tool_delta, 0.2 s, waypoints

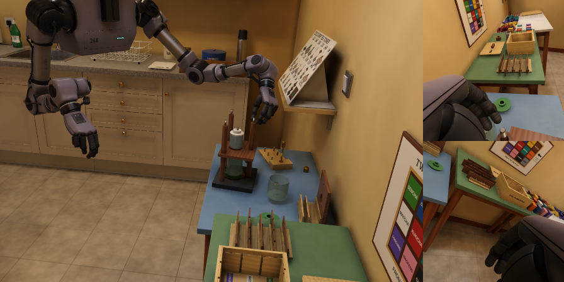R -387 541 1088, -1 100 -5, 77 -2 -64, 24, tips 15 27 125, 22 66 125, 5 66 125, -11 40 66, -27 38 60. L 207 501 1375, -38 91 -16, -41 0 91, 31, tips 15 -24 125, 22 -70 125, 5 -69 125, -11 -40 66, -27 -37 59. Base. Camera 792, 2 40 91, 100 -5 0

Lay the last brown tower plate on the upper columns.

R500500500500500500499t500500500i500500500m500501500r500500500l500500500 L523511468503492494501i500501500m500500500r500499500l500500499
